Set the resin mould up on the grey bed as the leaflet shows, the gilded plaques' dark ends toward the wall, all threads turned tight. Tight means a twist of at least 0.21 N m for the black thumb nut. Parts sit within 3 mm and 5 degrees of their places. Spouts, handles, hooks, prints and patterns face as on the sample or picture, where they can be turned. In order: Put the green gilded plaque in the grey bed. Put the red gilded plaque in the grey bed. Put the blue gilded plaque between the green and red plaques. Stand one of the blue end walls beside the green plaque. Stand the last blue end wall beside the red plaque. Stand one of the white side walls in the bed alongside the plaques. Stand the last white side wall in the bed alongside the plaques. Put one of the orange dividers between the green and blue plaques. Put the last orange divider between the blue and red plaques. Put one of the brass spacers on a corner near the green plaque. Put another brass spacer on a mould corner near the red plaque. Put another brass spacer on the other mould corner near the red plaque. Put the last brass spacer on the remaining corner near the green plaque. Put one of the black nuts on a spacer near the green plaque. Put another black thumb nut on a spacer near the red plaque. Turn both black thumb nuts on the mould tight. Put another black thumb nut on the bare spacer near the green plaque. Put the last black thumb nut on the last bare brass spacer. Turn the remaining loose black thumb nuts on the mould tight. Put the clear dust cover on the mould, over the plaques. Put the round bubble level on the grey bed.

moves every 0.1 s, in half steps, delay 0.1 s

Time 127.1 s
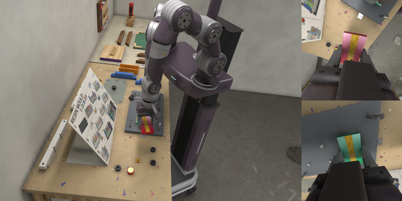C538 R519725487500600500494500400055e521597490 L518688441500600500598500521055e532563449

hold
R502500502500500500513
hold
hold
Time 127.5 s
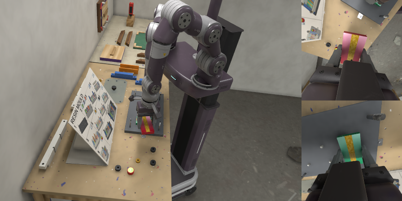C538 R520725487500600500494500400067e521597490 L518688441500600500598500521055e532563449

R500498502
R500492502
R502482502
R498474508500506500500
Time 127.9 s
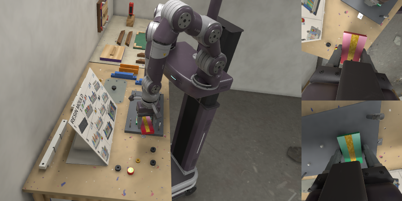C538 R519724487500600500494500400068e521597490 L518688441500600500598500521055e532563449

R490468516500520502500
R476466536500534500500
R454468562500546500500
R437472585500554500500
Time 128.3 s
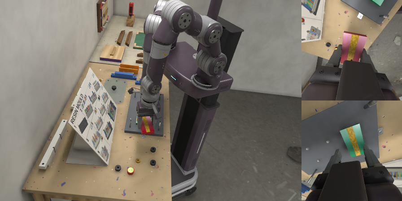C538 R516718492500600500476500403068e518591494 L519688441500600500598500521055e532563449

R430476596500558500500
R429484601500558500510
R429492603502558502500
R427500603502558502500
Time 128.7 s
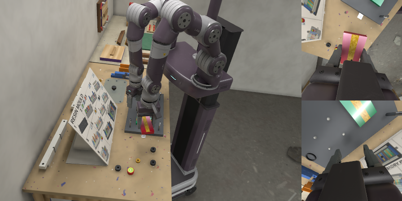C538 R500713512500600499437500422078e500586507 L518688441500600500598500521055e532563449

R425510601502558502500
R427516591502554502500
R435518574502544500500
R447518554502532502500
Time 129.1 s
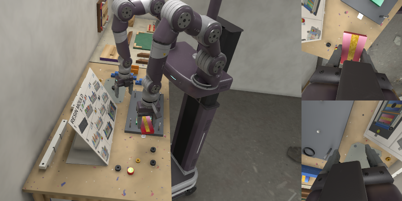C538 R484716532500600499411500454078e481587528 L518688442500600500598500521055e532563449

R464514533502520502500
R478508516502512502500
hold
hold
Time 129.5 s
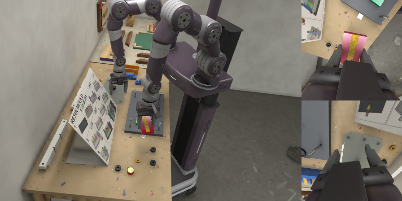C538 R477718538500600500406499467078e475590538 L518688442500600500598500521055e532562449

R502498500
hold
hold
hold
R502498498
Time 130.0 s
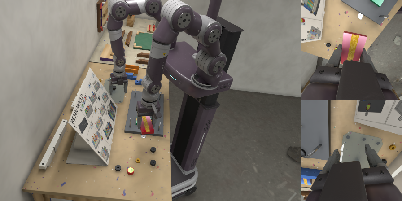C538 R477718538499600500406499466078e475590538 L518688442500600500598500521055e532563449

hold
hold
hold
B499500497
B494501488
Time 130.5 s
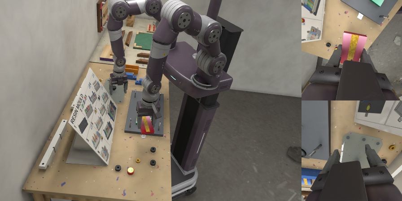C538 R477718538499600500406499466078e475590538 L518688441500600500598500521055e532563449

R502500500 B487503474
B480505460
B474507448
B470508438
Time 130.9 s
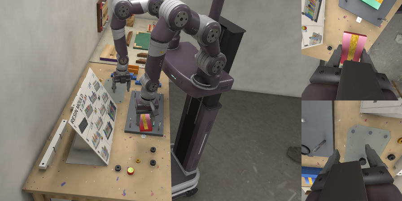C538 R483719546499600500404500473078e482590546 L517688447500600500599500514055e532562453

B467509431
B465510428
B465510428
B467510431
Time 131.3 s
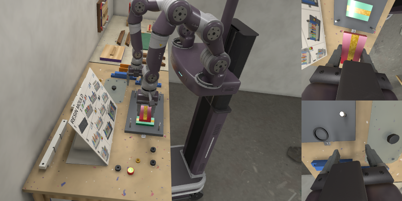C538 R504718566499600500400499493078e503590566 L518688462500600500600500493055e533562465

B470509437
B474507445
B479505457
B485503470
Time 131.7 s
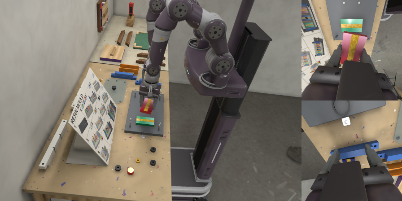C538 R528718581499600500401499513078e526591581 L521688476500600500597500474055e536563476

B493502485
hold
hold
hold
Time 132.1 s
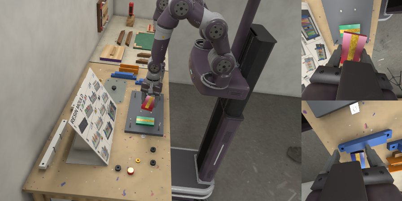C538 R535718584499600500402499518078e533591584 L523688480500600500595500469055e538563479

hold
hold
hold
hold
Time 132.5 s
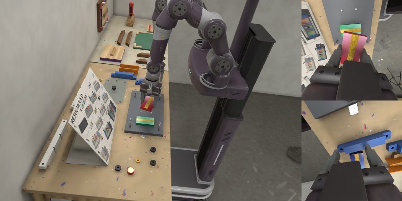C538 R535718584499600500402499518078e533590584 L522688480500600500595500469055e538562479

R500498500
hold
hold
R503496507 L503502507500504500500
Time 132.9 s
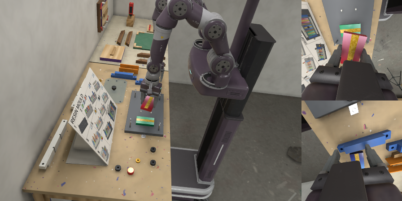C538 R535718584499600500402499518078e533590584 L522688480500600500595500469055e538563479

R504494519 L504508517500512500500
R503494531 L505520536500526500500
R504496540 L504532558500542500500
R505500552 L503542580500558500500
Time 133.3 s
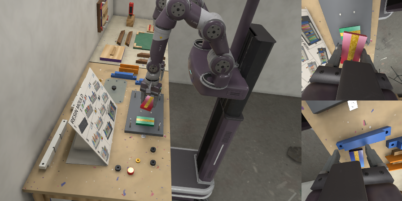C538 R535718588499600500402499518078e534590588 L522690484500600500591500459055e536565483

R506504569500500498500 L506550597502570500500
R507510573 L508556606502576500500
R507520565 L508558606502578500500
R503524542 L507558600502578502500
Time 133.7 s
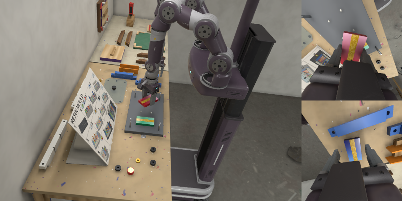C538 R536719602500600500402500518078e538591601 L522701503501600499561499421055e533575500

R503526515 L509558594502576502500
R502518500 L508554575502566500500
R501506496 L508546551502552500500
L506538528502534500500
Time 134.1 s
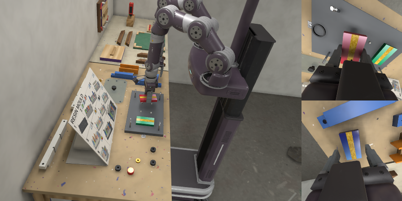C538 R536724607500600500402500518078e538596606 L523713523500600499510499401055e533588517

L504528509502516500500
L502516500
Le483504511
L502500498
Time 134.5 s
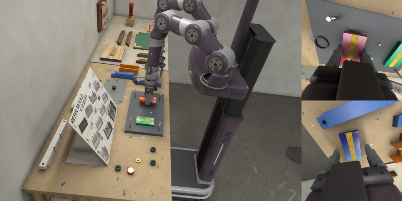C538 R536724607500600500402500518078e538596606 L523720527500600500494500400055e533594521

Le488498508
Le488498508
Le489498506
Le489498506
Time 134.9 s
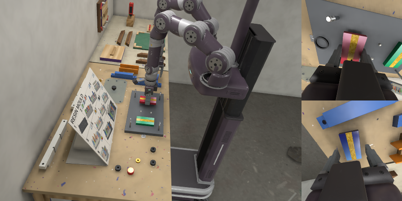C538 R536724607500600500402500518078e538596606 L524720527500600500494500400055e532594521

Le489498506
Le489498506
Le489498506
Le489498506
Le489498506
Le489498506
Le489498506
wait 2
L501500496
L497502495
L495502495500502500500
L495504495
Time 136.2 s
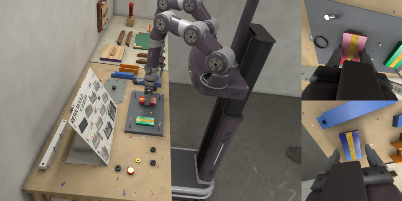C538 R536724607500600500402500518078e538596606 L523721527500600500494500400055e532595521

L499508496
L500510498
L502508498
L502508498
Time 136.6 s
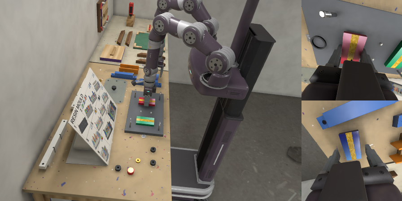C538 R536724607500600500402500518078e538596606 L522723527500600500493500400055e531597521

L502510498
L502510498
Le489506506
L502500498502500500500
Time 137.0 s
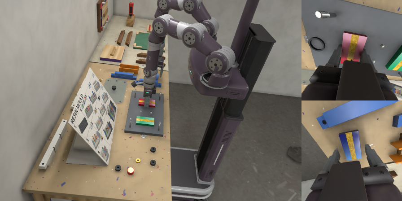C538 R536724607500600500402500518078e538596606 L522725527500600500493500400055e530599521

L502498498500500500500
L500498498
hold
hold
hold
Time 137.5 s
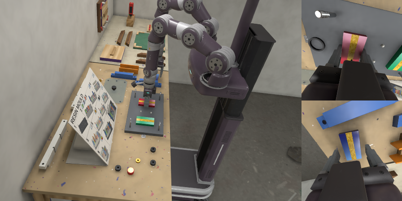C538 R536724607500600500402500518078e538596606 L522725527500600500493500400055e530599521

hold
R501504496 L503500497502500500513
R501512496
R501522496
R501526496 L500496498
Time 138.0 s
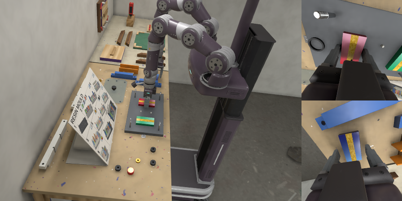C538 R536727607500600500402500518078e538598606 L522725527500600500493500400068e530599521

R502522498 L500488498
R502514498500498502460 L502478498500498500500
R502506498500498502460 L503474495500488500500
R502500498500500500460 L501474488500476500500
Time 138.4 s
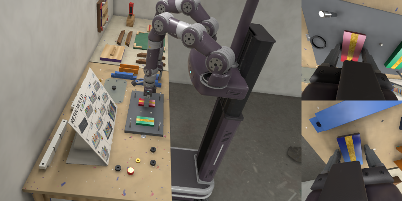C538 R536731607500600500402500517058e537603606 L522722527500600500495500400068e530597521

R500498498500500500490 L500472473500460500500
R500498498502500500490 L499470457500446498500
R500498498502500500490 L497472440500436498500
R500496498 L496474425500428500500
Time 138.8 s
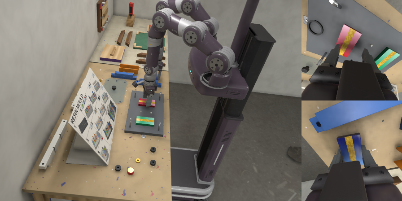C538 R536731607500600500402500518055e537603606 L522716520500600500529500404068e529591517

R502486498 L495480417502426500500
R503470497500502500500 L496488415502426500480
R501444488500510500500 L496494413500426498500
R497424475500520500500 L495498411500426498500
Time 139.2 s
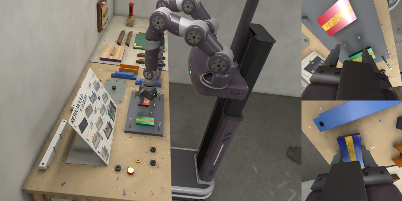C538 R536727606500600500402500519055e537600606 L520713502500600501575501434051e525586503

R493424447500530500500 L495504409500426500500
R487434419498536500500 L495508409498426500500
R480452393498540500500 L491512410498426500500
R477468378498544500500 L485514415500428500500
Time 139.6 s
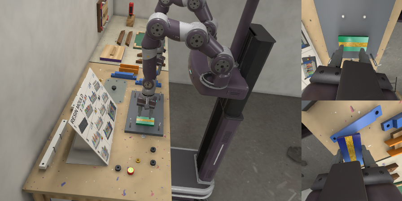C538 R533712593499600501409499542055e538585594 L519714483501600501599500485048e521587485

R476478372498544500500 L481518428500438500500
R474482372498542500500 L479518444498448500500
R472482371498542500500 L481514463498464500500
R471480377498542500500 L486508479500480502500
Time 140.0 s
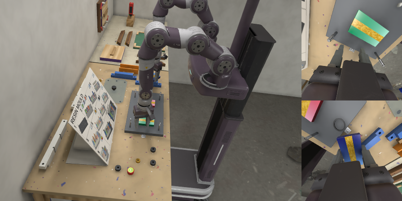C538 R528707566500600501427499569055e535580569 L515718469501600501596499529048e519591470

R477486405498534500500 L493502492500490502500
R485494435498522500500 Le485500495
R488496450498518500500 Le484500497
R490496453498516500500 L502498502
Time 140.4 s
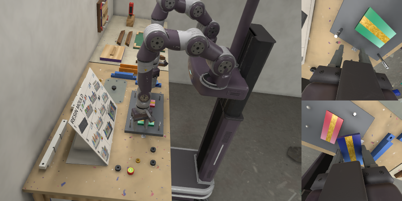C538 R525706548500600501444499583055e533578551 L514719467500600501594500535048e518592468

R494498454498516500500
R491502445500520500500
R489510418502532500500e503506476 Le484500497
R490520396502542500500e519532422 Le490500498
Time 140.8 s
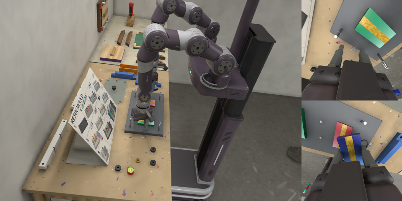C538 R523707536500600499458501591055e533579543 L513718467500600500594500535048e518592468

R488530383504546501500
R494540386500548502500
R499544410498544502500
R501540439498536502500
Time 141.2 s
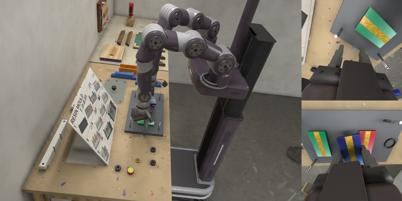C538 R521714512500600501491499600055e537588526 L514719467500600501594500535048e517592467

R500534471498522502500
R502526492498510502500
R502514500
L502498500
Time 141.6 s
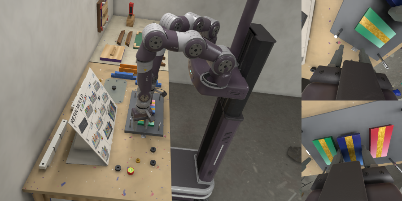C538 R521721506500600501506499600055e539597521 L513719467500600501594500535048e517592468

hold
hold
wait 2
R501498504
R501498506
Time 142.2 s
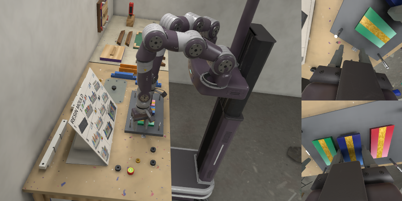C538 R521722506500600500506500600055e539597521 L514719467500600501594500535048e517592467

hold
hold
hold
R503500503
R505502505
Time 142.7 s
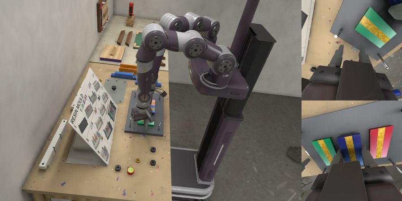C538 R521722507500600500506500600055e538597521 L514719467500600501594500535048e517592467

R505506505
R503508503
R502510500
R502510500
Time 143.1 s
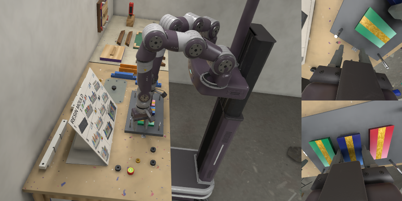C538 R521724507500600500506500600055e538598521 L514719467500600501594500535048e517592467

R502508502
R502508502
R502510502
R502506500
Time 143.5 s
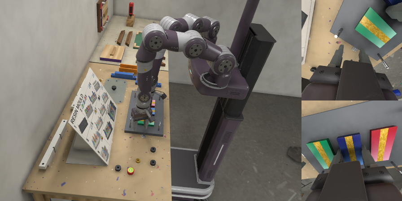C538 R521726507500600500506500600055e538601521 L514719467500600501594500535048e517592467

R502502500
hold
R502498502
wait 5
R502498500500500500513
hold
hold
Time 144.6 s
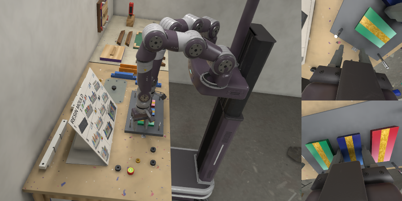C538 R521727507500600501506499600055e538602520 L514719467500600501594500535048e517592467

hold
hold
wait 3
R502496502
R503486503
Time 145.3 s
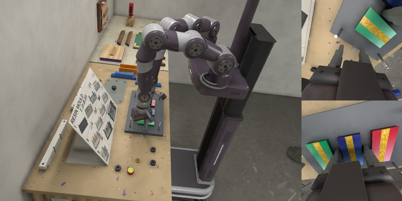C538 R521727507500600501506499600068e538602520 L514719467500600501594500535048e517592467

R503474505500502500500
R502466519500510500500
R502464539500518500500 L503496505
R504464568500522500500 L507494516500496500500
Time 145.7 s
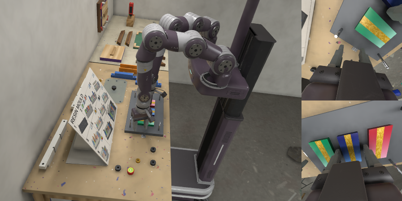C538 R521722509500600500509500600068e538597522 L514719467500600501594500535048e517592467

R504466595500524498500 L514488532500492500500
R504470613500522498500 L522482560500488500500
R505474622500520500500 L526476587500480500500
R506480624500518500500 L525476612500474500500
